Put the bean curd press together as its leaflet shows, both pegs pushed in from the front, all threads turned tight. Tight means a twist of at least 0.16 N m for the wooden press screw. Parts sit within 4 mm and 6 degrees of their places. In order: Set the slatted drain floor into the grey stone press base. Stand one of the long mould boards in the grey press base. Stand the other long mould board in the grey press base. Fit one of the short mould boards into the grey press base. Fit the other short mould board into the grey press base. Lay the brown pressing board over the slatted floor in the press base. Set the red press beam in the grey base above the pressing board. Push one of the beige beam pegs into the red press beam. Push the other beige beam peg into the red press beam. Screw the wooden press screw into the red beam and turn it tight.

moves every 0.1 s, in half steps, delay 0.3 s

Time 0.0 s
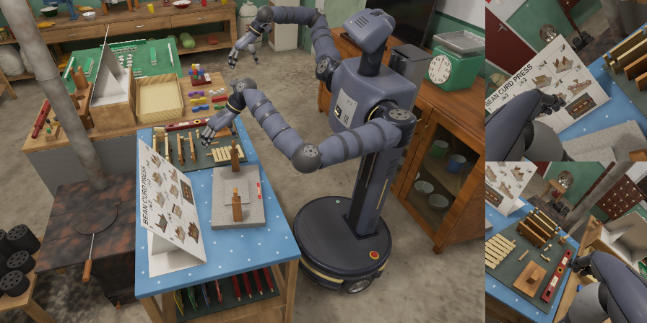C541 R492653591500600500404500473096t515488623i521606624m504606625r487607622l472604602e577624644 L468676481500600500596500527096t515512623i521394624m504394625r487393622l472396602e538657428

hold
R500494500 L500494500
R500480500e500482500 L500480500e500480500
R502464499e500464500 L502464499e500464500
R502456499e500456500 L502456499e500458500
R502462499e500460500 L502460499e500460500
R500472500e500468500 L500472500e500470500
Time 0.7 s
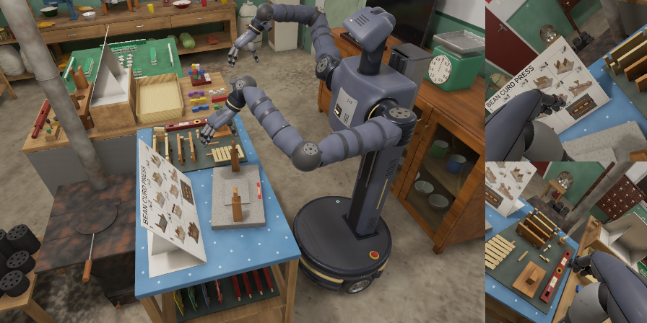C541 R491649591500600500404500473096t515488623i521606624m504606625r487607622l472604602e577620644 L468672482500600500596500527096t515512623i521394624m504394625r487393622l472396602e538653428

hold
hold
hold
hold
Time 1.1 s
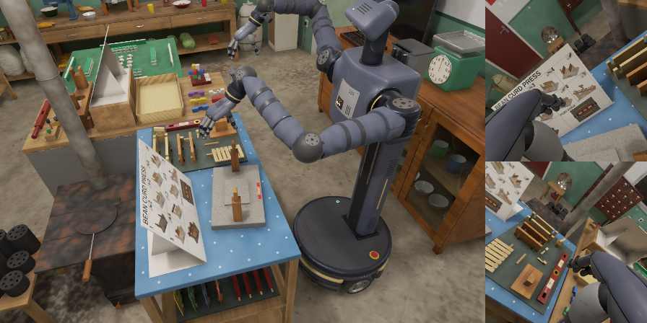C541 R492642591500600500404500473096t515488623i521606624m504606625r487607622l472604602e578614644 L468666482500600500596500527096t515512623i521394624m504394625r487393622l472396602e538647428

hold
B501500501
B504500509
B510500522
R495500496 L497500495 B517501536
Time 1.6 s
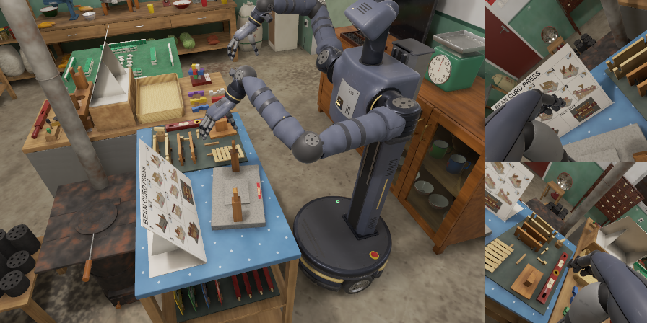C541 R492643591500600500404500473096t515488623i521606624m504606625r487607622l472604602e577614644 L468666481500600500596500527096t515512623i521394624m504394625r487393622l472396602e538647428

B523501549
R495502491 L495504491 B527501558
R499500494 B531502565
B533502571
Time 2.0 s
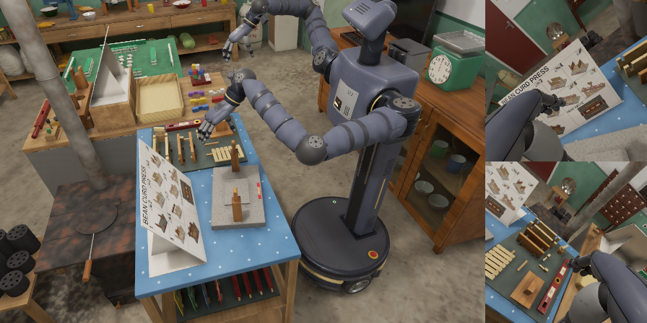C541 R481642579500600500406500465096t515488623i521606624m504606625r487607622l472604602e558614637 L467665468500600500594500535096t515512623i521394624m504394625r487393622l472396602e542647418

L503500496 B534502572
B533502570
B531502566
B527502558
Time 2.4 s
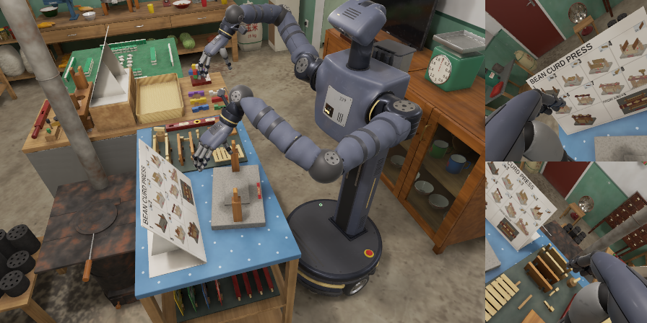C541 R458643545500600500415500447096t515488623i521606624m504606625r487607622l472604602e521614617 L467666433500600500585500553096t515512623i521394624m504394625r487393622l472396602e551647399

L502496504 B523501548
B517501535
L501496506 B510501522
R501498506 L501498506 B504501509
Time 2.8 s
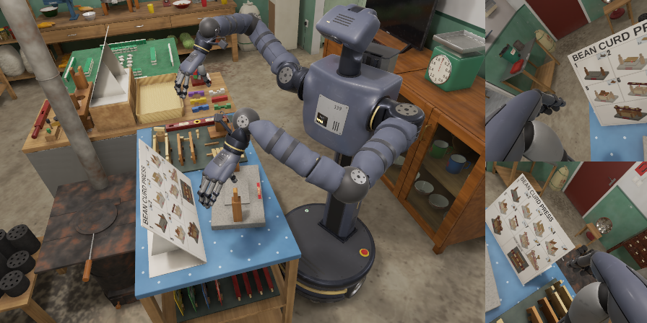C541 R444643508500600500427500431096t515488623i521606624m504606625r487607622l472604602e493614594 L475666400500600500572500569096t515512623i521394624m504394625r487393622l472396602e563647385

R502498508 B500501506
L500498504 B498500514
B496500527
R502500495 L502500495 B495500538
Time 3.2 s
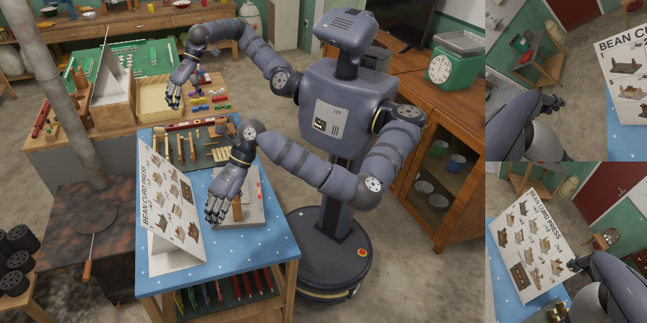C541 R441643498500600500431500427096t515488623i521606624m504606625r487607622l472604602e488614588 L478666392500600500569500573096t515512623i521394624m504394625r487393622l472396602e566647383

L504500495 B495500547
B494500555
R502500499 B492500562
L503500501 B492500568
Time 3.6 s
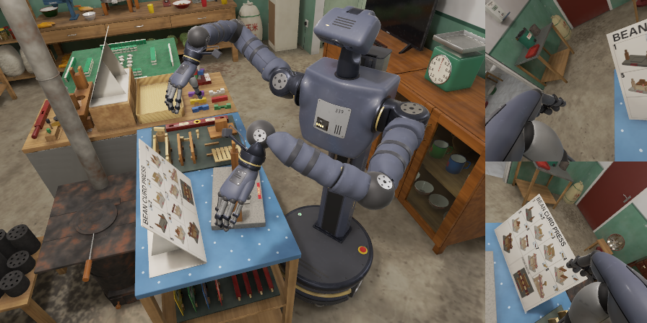C541 R443643489500600500437500423096t515488623i521606624m504606625r487607622l472604602e483614582 L486666386500600500563500578096t515512623i521394624m504394625r487393622l472396602e575647383

B491500573
L503500496 B491500576
R502498499 B491500579
B491500580
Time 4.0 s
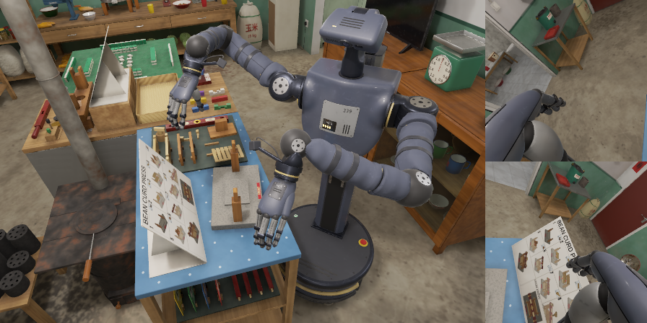C541 R449643465500600500452500412096t515488623i521606624m504606625r487607622l472604602e471614564 L511666372500600500548500588096t515512623i521394624m504394625r487393622l472396602e599647385

B490500579
B490500577
B491500574
B492500569
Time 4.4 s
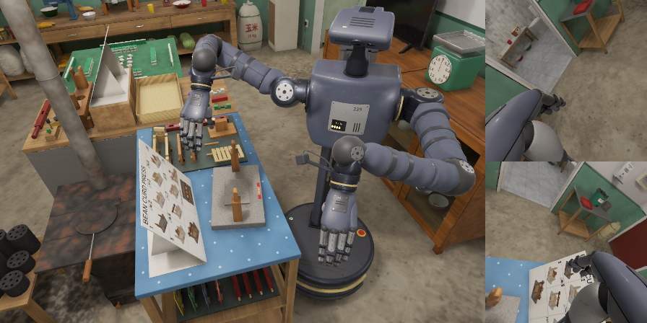C541 R464643437500600500474500403096t515488623i521606624m504606625r487607622l472604602e462614538 L546666361500600500526500597096t515512623i521394624m504394625r487393622l472396602e628647394

B493500562
L498500501 B494500554
R498500501 B494500545
B495500536
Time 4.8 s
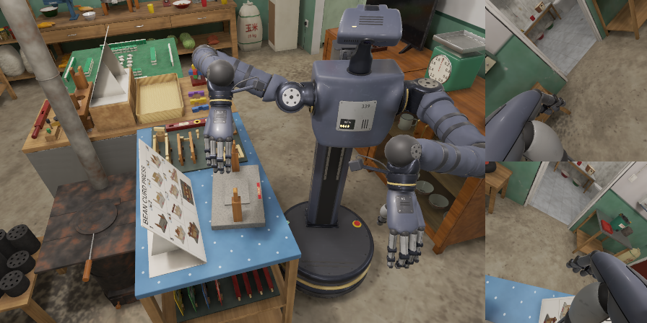C541 R486643413500600500498500400096t515488623i521606624m504606625r487607622l472604602e459613508 L584666359500600500502500600096t515512623i521394624m504394625r487393622l472396602e657647413

R497500504 B497500526
L497500499 B498500515
R497502499 L495500498 B498500503
L496500500 B492500495
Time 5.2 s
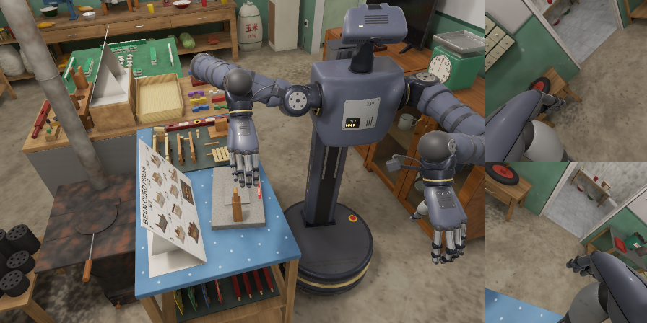C541 R498643403500600500510500401096t515488623i521606624m504606625r487607622l472604602e460614497 L602666362500600500490500599096t515512623i521394624m504394625r487393622l472396602e666647422

B481501489
B469501486
B458501485
B449501481
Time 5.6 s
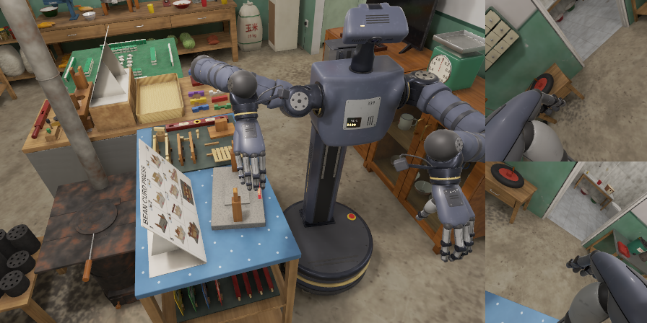C541 R499643404500600500512501401096t515488623i521606624m504606625r487607622l472604602e459614501 L603666363500600501488499599096t515512623i521394624m504394625r487393622l472396602e666647426

R501496506 B443501475
B439501472
L498498501 B437502470
B436502470
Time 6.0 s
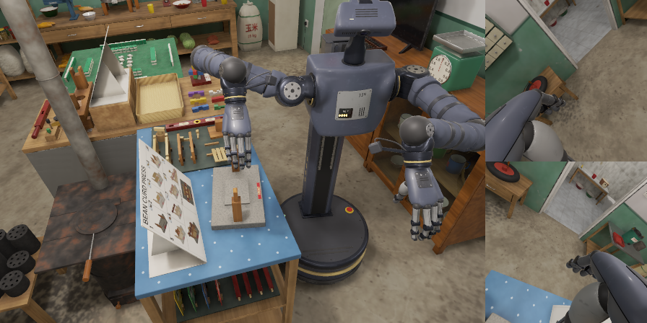C541 R491643426500600500506500400096t515488623i521606624m504606625r487607622l472604602e458614522 L594666380500600500494500600096t515512623i521394624m504394625r487393622l472396602e660647438

B438502472
L503500501 B443501474
B451501477
B459501481
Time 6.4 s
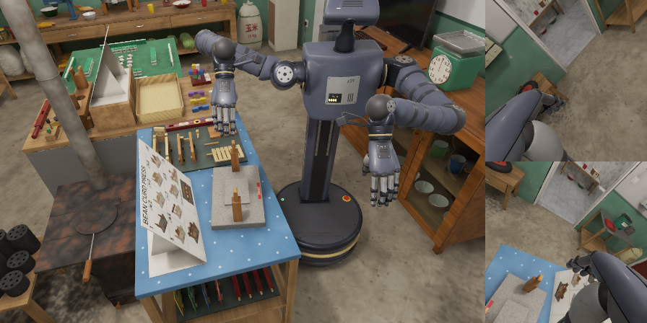C541 R480643468500600500496500400096t515488623i521606624m504606625r487607622l472604602e457614571 L577666412500600500504500600096t515512623i521394624m504394625r487393622l472396602e649647465

R501502493 L501504493 B469500486
R502502495 B481500492
B492500497
L502504492
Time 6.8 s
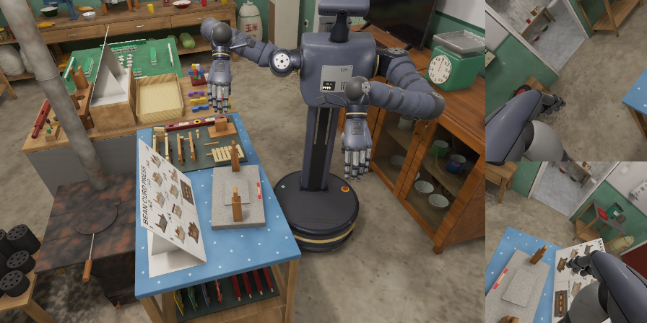C541 R476642495500600500489500401096t515488623i521606624m504606625r487607622l472604602e459614594 L569665432500600500510500599096t515512623i521394624m504394625r487393622l472396602e644647477

hold
hold
hold
L500498504
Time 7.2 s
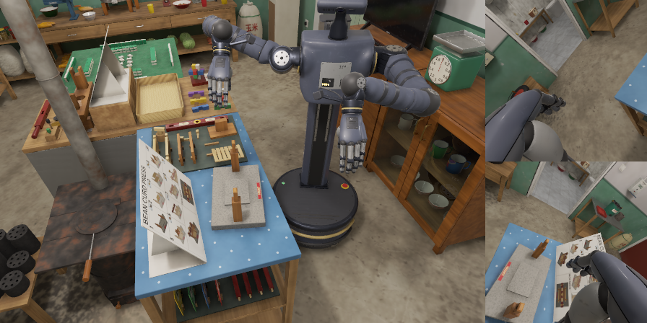C541 R476642501500600500488500401096t515488623i521606624m504606625r487607622l472604602e459614600 L568666437500600500511500599096t515512623i521394624m504394625r487393622l472396602e644647482

hold
hold
hold
hold
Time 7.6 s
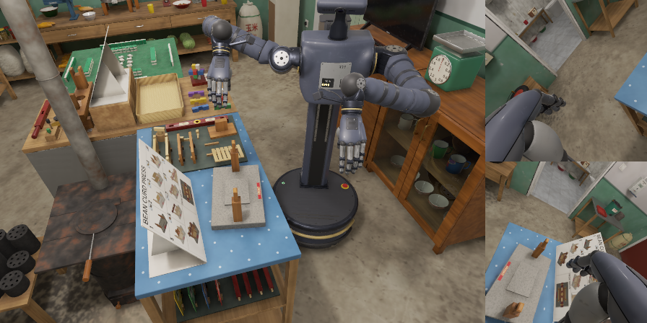C541 R475642501500600500488500401096t515488623i521606624m504606625r487607622l472604602e459614601 L568665437500600500512500599096t515512623i521394624m504394625r487393622l472396602e644647481

hold
Rr500499500
Ri501500500m501500500r500480501l501492504
Ri502500500m502500500r501448487l503463506
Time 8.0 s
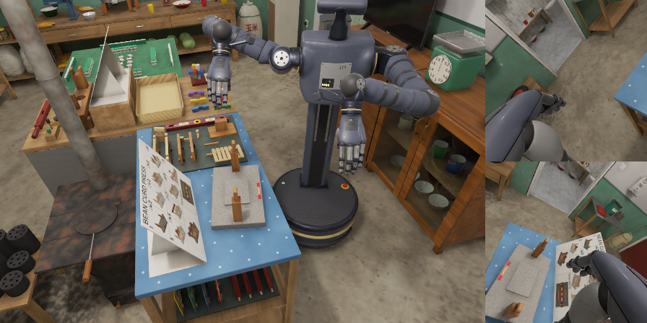C541 R475643501500600500488500401096t515488623i521606624m504606625r487607622l472604602e459614601 L567666437500600500512500599096t515512623i521394624m504394625r487393622l472396602e644647481

Rr502437457l507439486
Ri502500500r502457447l507445457
Rr502485460l505472453
Rr501498486l501496471
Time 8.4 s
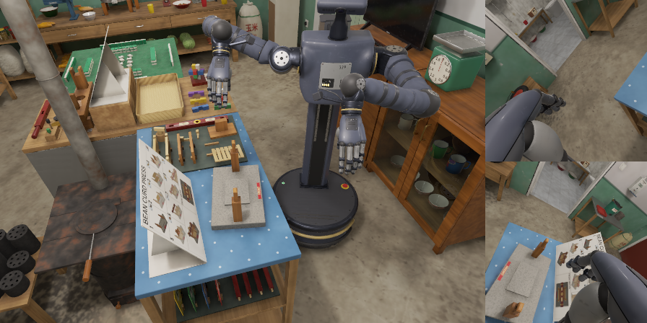C541 R475643501500600500488500401096t515488623i522605624m505606625r488569617l473581609e459614601 L567666437500600500512500599096t515512623i521394624m504394625r487393622l472396602e644647481

Rr500500498l500500493
R501502502r500500498l500500498 L503500501
R499514510r500500498l500500498 L516500505e519492501
R494530519500498500500r500500498l500500498 L535500510e543486500
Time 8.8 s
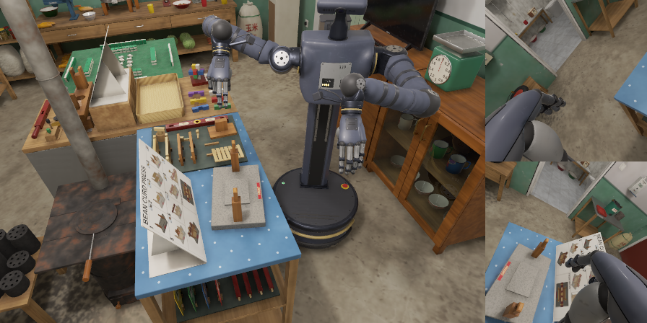C541 R475643501500600500488500401096t515488623i524605624m506606625r490540569l479538563e459614601 L567666437500600500512500599096t515512623i521394624m504394625r487393622l472396602e644647481

R492556532498496501500r500500498l500501499 L554498516e560490502
R492578541499496503500 L568498520
R491590546499494503500 L573500522
R490596549499490503500 L575500521
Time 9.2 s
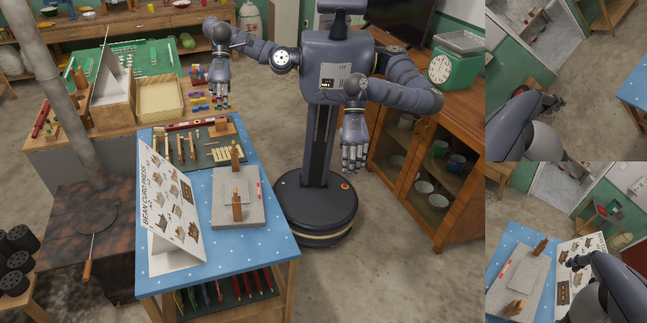C541 R474648504500600500489500401096t515488623i524605624m506606625r490540568l479538560e460617606 L573666438500600500512500599096t515512623i521394624m504394625r487393622l472396602e652645482

R489596551500484500500 L575500521
R488594554500482500500 L573500522
R491594555499480503500 L572500520
R492596552499476503500 L572500520
